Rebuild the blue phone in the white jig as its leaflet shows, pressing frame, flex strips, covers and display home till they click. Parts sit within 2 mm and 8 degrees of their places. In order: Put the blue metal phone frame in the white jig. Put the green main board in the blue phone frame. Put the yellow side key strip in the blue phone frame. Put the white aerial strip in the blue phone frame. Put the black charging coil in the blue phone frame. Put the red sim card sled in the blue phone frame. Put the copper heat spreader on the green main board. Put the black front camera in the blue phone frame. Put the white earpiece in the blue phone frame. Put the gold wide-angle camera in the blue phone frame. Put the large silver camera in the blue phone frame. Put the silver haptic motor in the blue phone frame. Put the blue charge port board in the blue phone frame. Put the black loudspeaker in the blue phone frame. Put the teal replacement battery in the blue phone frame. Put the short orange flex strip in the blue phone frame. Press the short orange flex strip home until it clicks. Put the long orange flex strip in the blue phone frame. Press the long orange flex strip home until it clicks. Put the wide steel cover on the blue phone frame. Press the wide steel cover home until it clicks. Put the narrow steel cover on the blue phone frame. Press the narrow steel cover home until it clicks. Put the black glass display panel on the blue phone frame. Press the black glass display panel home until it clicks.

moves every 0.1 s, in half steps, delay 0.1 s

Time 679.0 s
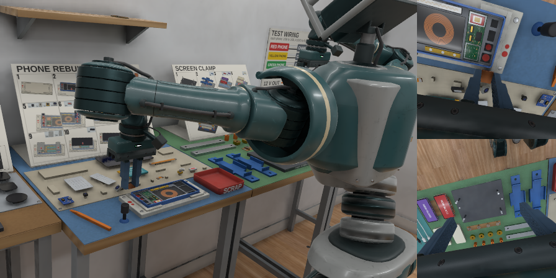C518 R587553549500600500425500433110e657523561 L467609467498600499426498433019e463535396

L536512499
L516512499
L504510498
L500506500
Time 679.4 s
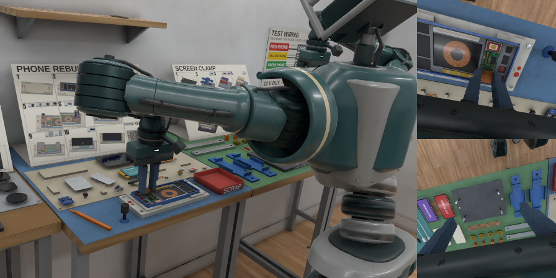C518 R587553550500600500425500433110e657523561 L473612467498600499426498433019e463534397

hold
hold
hold
L500500500500500500504
hold
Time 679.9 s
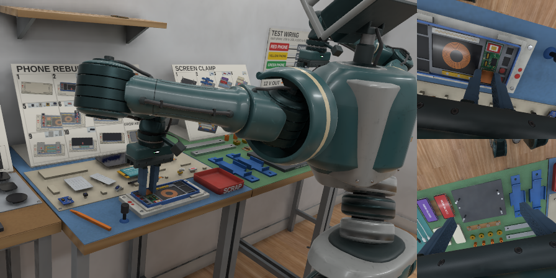C518 R587553549500600500425500433110e657523561 L473612467499600499426498433019e463534397

hold
hold
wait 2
L500490500
L496482500500500500495
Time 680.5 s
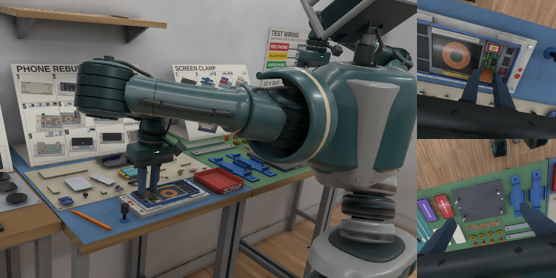C518 R587553549500600500425500433110e657523561 L473611467499600499426498433023e463534397

L480484497
L460494493
L437498487
L419500484
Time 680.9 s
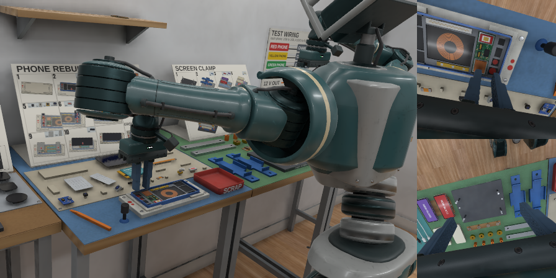C518 R587553550500600500425500433110e657523561 L466609465499600499426498433018e464535394

L409500483
L407500483
L409502483
L415504484
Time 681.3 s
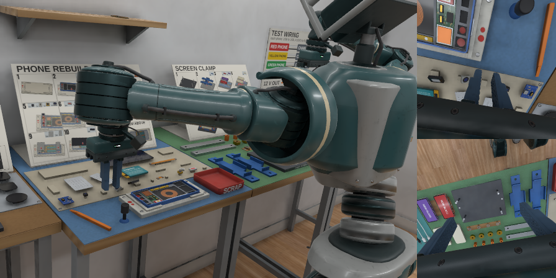C518 R587553549500600500425500433110e657523561 L447609462500600499426499433018e464536392

L437510487e497498508
L460514493500502502500e497498508
L482510497e497498508
L494506500
